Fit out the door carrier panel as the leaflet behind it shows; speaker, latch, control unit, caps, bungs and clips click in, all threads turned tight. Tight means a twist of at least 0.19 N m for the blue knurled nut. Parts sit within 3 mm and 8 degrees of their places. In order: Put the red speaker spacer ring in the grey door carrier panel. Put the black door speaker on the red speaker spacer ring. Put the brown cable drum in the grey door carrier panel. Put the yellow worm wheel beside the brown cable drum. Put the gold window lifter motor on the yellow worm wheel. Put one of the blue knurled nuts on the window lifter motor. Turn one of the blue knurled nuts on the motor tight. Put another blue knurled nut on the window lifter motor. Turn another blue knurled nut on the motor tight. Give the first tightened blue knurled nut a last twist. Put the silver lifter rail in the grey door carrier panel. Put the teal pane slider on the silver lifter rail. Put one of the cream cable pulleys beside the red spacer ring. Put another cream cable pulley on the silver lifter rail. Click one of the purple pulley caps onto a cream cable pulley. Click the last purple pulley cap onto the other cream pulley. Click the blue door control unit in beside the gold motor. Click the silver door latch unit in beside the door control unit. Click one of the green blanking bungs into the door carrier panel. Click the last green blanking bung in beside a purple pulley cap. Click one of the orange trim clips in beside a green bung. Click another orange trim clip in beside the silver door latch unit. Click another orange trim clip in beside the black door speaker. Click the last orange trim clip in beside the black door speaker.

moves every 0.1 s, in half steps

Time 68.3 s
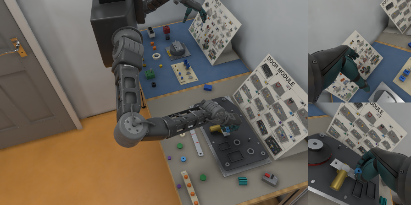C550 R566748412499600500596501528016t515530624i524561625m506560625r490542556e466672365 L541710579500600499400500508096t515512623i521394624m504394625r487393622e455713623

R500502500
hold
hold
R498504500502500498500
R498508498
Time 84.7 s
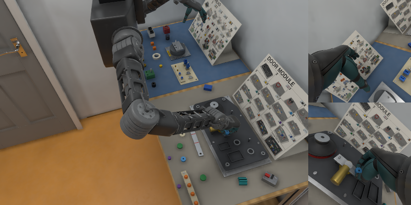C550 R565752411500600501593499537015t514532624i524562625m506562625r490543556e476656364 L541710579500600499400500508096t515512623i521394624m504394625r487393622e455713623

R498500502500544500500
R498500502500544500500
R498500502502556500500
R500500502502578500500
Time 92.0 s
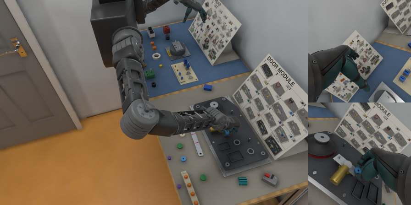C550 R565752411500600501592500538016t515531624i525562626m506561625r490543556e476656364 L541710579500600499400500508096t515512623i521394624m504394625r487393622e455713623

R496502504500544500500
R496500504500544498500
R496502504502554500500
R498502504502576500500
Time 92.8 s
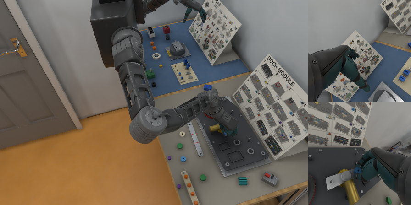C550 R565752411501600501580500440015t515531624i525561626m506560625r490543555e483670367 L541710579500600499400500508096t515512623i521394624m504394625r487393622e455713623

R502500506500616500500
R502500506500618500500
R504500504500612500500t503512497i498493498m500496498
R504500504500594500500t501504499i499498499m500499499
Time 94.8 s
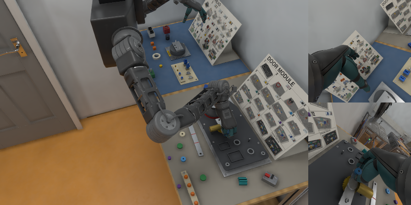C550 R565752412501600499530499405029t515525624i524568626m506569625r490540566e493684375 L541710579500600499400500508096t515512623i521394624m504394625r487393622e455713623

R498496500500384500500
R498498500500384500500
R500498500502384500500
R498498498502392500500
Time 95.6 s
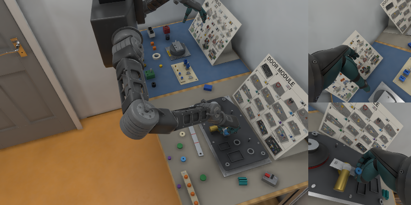C550 R564751412500600501598500519029t515525624i524568626m506569625r490540566e476656364 L541710579500600499400500508096t515512623i521394624m504394625r487393622e455713623

R502500498502456500500
R502500498500456500500
R502498498500456498500
R502500498500456498500
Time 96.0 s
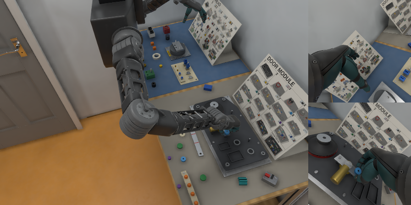C550 R565751411500600502588499547029t515525624i524568626m506569625r490540566e475656364 L541710579500600499400500508096t515512623i521394624m504394625r487393622e455713623

R502500500500456500500
R500500500500456500500
R500500502500456500500
R500500500500454500500
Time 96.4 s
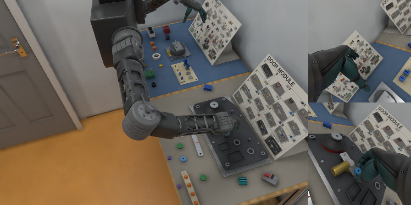C550 R565751411500600501570499572029t515525624i524568626m506569625r490540566e477658364 L541710579500600499400500508096t515512623i521394624m504394625r487393622e455713623

R502500502500438500500
R502498500500420500500
R502500502500404500500e549560521
R502500500498392500500
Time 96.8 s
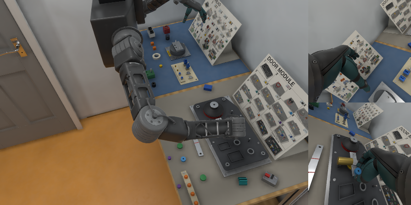C550 R565751412499600502519498598029t515525624i524568626m506569625r490540566e483667366 L541710579500600499400500508096t515512623i521394624m504394625r487393622e455713623

R502500502498386500500
R500502500498384502500
R500504500498384502500t500504500i500494500m500495500
R502504500496384500500
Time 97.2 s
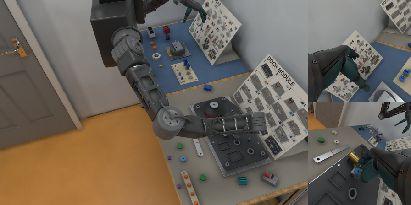C550 R565751412499600502442498582025t515527624i524566626m506567625r490540566e498680376 L541710579500600499400500508096t515512623i521394624m504394625r487393622e455713623

R502504500496394500500t500504500i500494500e567518548
R502504500496414500500t500504500i500494500m500495500
Rt500504500i500499500m500495500
R500502498496510500500
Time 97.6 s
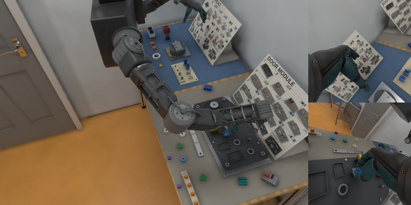C550 R566751412499600500411499546018t515530624i524564626m506561625r490540566e507683383 L541710579500600499400500508096t515512623i521394624m504394625r487393622e455713623

R500502496498558500500t499500500i499495499m501500500
R500502496500592500500t500506498i499492498m500497498r500500499
R498502496500610500500t502513496i498489497m500494497r500500497
R500502498500618500500t503518494i498489496m499491496
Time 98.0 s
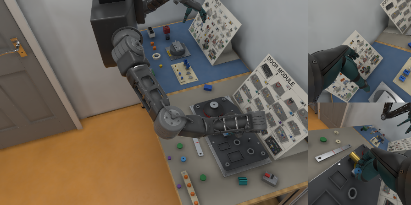C550 R565752412498600500456499590016t513531624i524561626m506561625r490540564e499681377 L541710579500600499400500508096t515512623i521394624m504394625r487393622e455713623

R500500498500618500500t504517495r500500497e419442445
R500500498502618498500r500500497
R498500498502612498500t505516495i498490497m500493497
R498500498502602498500r500500497
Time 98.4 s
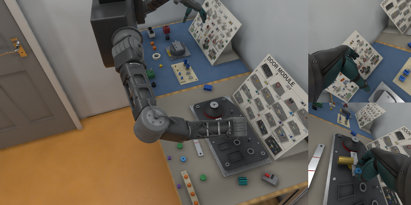C550 R565752412499600501533500594015t514531624i525561626m506561625r490540561e484669367 L541710579500600499400500508096t515512623i521394624m504394625r487393622e455713623

R498500498500592498500
R498500498500576498500r500501497
R498500500502558498500
R498500500502546500500
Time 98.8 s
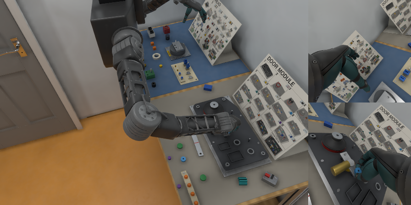C550 R565752411500600501574499567015t515531624i525562626m506560625r490541558e477659364 L541710579500600499400500508096t515512623i521394624m504394625r487393622e455713623

R498500500500544500500i497489496r500501498
R498500500500544500500
R496500502500544500500
R496500502502544500500r500501499
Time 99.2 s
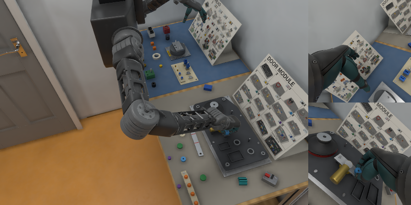C550 R565752411500600501591500542015t515531624i524562626m506561625r490542556e476656364 L541710579500600499400500508096t515512623i521394624m504394625r487393622e455713623

R496500502502544500500
R498500502500544500500
R498500502500546500500
R498500502500556500500
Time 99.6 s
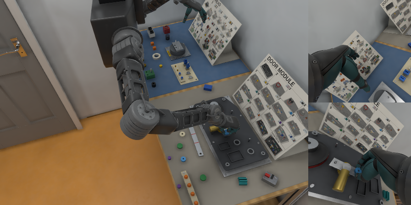C550 R565752411501600501599499511015t515531624i524562626m506561625r490543555e476657364 L541710579500600499400500508096t515512623i521394624m504394625r487393622e455713623

R498500502500576500500
R498500502500594500500
R500500504500606500500
R500500504500612500500
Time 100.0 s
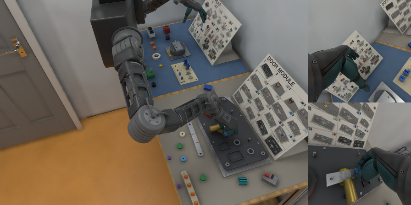C550 R565752411501600501586499448015t515531624i524562626m506561625r490543555e480665366 L541710579500600499400500508096t515512623i521394624m504394625r487393622e455713623

R500500504500616500500e560592539
R502500504500618500500
R502500504500618500500
R502500504500612502500t502512497i499492498m500495498
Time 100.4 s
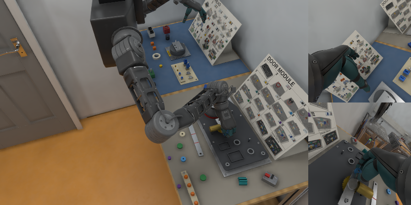C550 R565752412503600500521499402015t515531624i524562626m506560624r490543555e492683374 L541710579500600499400500508096t515512623i521394624m504394625r487393622e455713623

R502500504500594502500t501504499i500498499m500499499
R502500502500570502500t501499500i500502500m500501500e538534540
R500500502500538502500t501497500i500504500m500503500
R500500502500514502500t502495500i500507500m500505500r500500501
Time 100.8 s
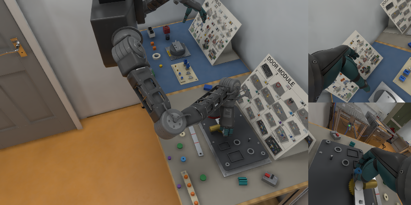C550 R565752412502600498480499402021t514528624i524565626m506563625r490543555e499691382 L541710579500600499400500508096t515512623i521394624m504394625r487393622e455713623

R500500502t502494500i500506500m500507500r500498505
Rt501497500r500499505
Ri500501500m500503501r500499505
Rr500499506
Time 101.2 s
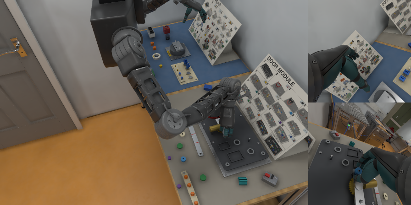C550 R566752412501600499480499402030t516524624i524570626m506569625r490541560e499692383 L541710579500600499400500508096t515512623i521394624m504394625r487393622e455713623

Rt499500500
Ri500499500r500499504
hold
hold
R500498500500476500500
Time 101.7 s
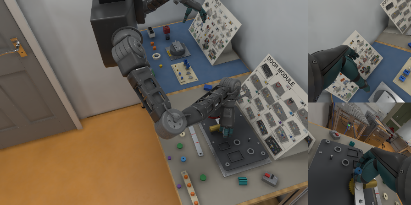C550 R565752412501600499480499402030t515524624i524569626m506569626r490540566e499692383 L541710579500600499400500508096t515512623i521394624m504394625r487393622e455713623

R500498500500448500500
R498498498500418500500
R498498498500398500500
R496496498500386500500
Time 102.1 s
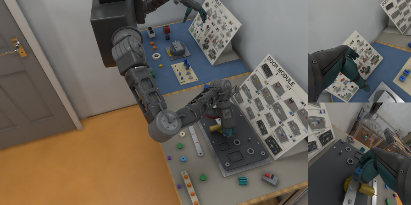C550 R566752412502600499530499405029t515525624i524569626m506569626r490540566e493684375 L541710579500600499400500508096t515512623i521394624m504394625r487393622e455713623

R496496500500384500500
R498498500500384500500
R500498500500384500500
R498498498500392500500
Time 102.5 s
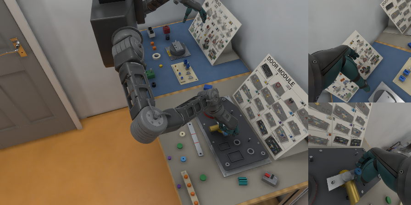C550 R565751412501600500590499456029t515525624i524569626m506569626r490540566e481666366 L541710579500600499400500508096t515512623i521394624m504394625r487393622e455713623

R498498498502400500500
R500498498502416500500
R502498498502436498500
R502500498502450500500
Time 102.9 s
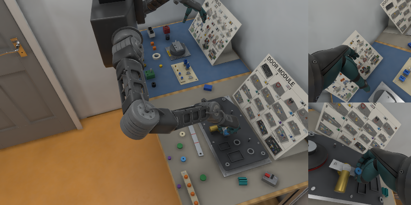C550 R565751412500600501599499514029t515525624i524569626m506569626r490540566e476656364 L541710579500600499400500508096t515512623i521394624m504394625r487393622e455713623

R502500498502456500500
R502498498500456500500
R500500498500456500500
R500500500500456500500
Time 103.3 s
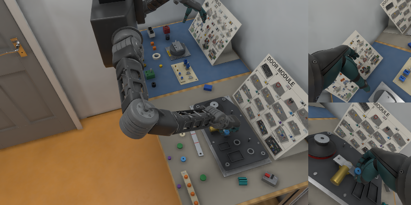C550 R565751411500600501590500544029t515525624i524569626m506569626r490540566e475655364 L541710579500600499400500508096t515512623i521394624m504394625r487393622e455713623

R502500500500456500500
R502500500500456500500
R500500500500456500500
R500500500500452500500
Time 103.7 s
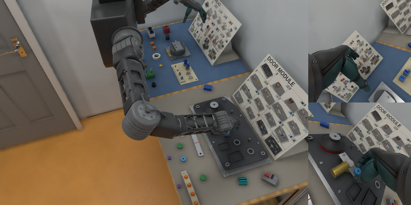C550 R565751411500600502573499569029t515525624i524569626m506569626r490540566e477658364 L541710579500600499400500508096t515512623i521394624m504394625r487393622e455713623

R500500502500436500500
R502500502500420500500
R502500502500404500500e549560521
R502500500498394500500
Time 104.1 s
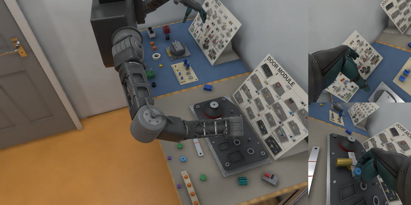C550 R565751411499600502528499596029t515525624i524569626m506569626r490540566e483667367 L541710579500600499400500508096t515512623i521394624m504394625r487393622e455713623

R502500500498386500500
R500502500498384502500
R500504502498384502500t500504501i500494500m500494500
R502504500498384500500
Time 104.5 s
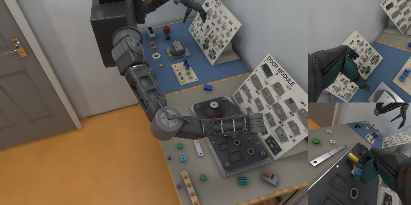C550 R565751412499600501450498587028t515525624i524568626m506568626r490540566e498680376 L541710579500600499400500508096t515512623i521394624m504394625r487393622e455713623

R502504500498394500500t500504500i500494499m500494499e567518548
R502504500496414500500t500506500i500494500m500494500
Rt500506500i500499500m500495500
R500502498496510500500t500501500i499499500m501500500
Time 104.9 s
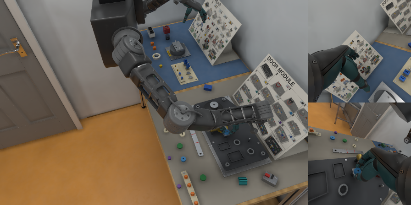C550 R566751412499600501411499545018t515529625i525563626m506562626r490540566e508683383 L541710579500600499400500508096t515512623i521394624m504394625r487393622e455713623

R500502496498560500500t500506498i499496498m500498498r500500499
R498504496498594500500t501513495i498492497m500495496r500500497
R498502496500610500500t502517494i498490497m499491496
R500500496500616500500r500500497
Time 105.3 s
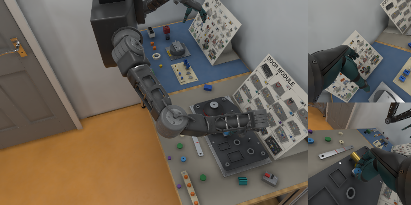C550 R565752412498600500448499585016t514531624i524561625m506562624r490540564e499681377 L541710579500600499400500508096t515512623i521394624m504394625r487393622e455713623

R500500498500618500500t503516495r500500497e423442446
R500500498500618498500
R498500498502612498500r500500497
R498500498502602498500
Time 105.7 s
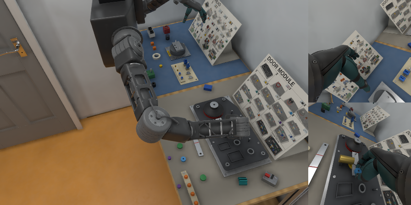C550 R565752412499600501525500597015t514531624i524561625m506561625r490540560e484668367 L541710579500600499400500508096t515512623i521394624m504394625r487393622e455713623

R498500498500592498500r500501497
R498500498500576498500
R498500498502558498500
R498500500500548500500t504516495r500501498
